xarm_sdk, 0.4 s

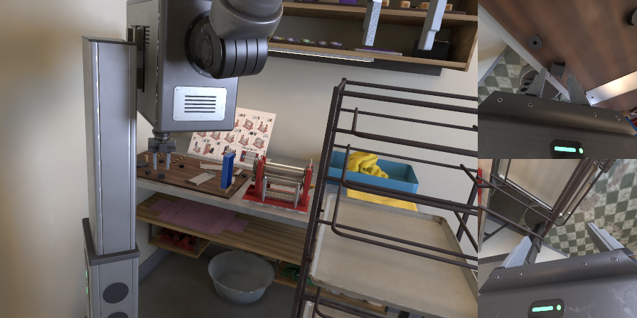R 300 -414 1451, 0 0 -100, 0 -100 0, 110. L 161 517 885, 0 0 -100, 99 -16 0, 41. Base. Camera -226 -862 1423, 46 83 -32, 89 -45 10
right.set_servo_cartesian([299.7, -414.0, 1450.7, -180.0, 0.0, 0.0])
right.set_gripper_position(850)
left.set_servo_cartesian([161.4, 517.4, 885.2, 179.8, -0.1, 80.5])
left.set_gripper_position(315)
base.move(0.0, 0.0, 0.0)

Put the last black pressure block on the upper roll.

right.set_servo_cartesian([300.2, -414.0, 1450.4, -180.0, 0.0, 0.0])
left.set_servo_cartesian([160.6, 516.3, 863.0, 179.9, -0.1, 80.9])
base.move(0.0, 0.1, 0.0)
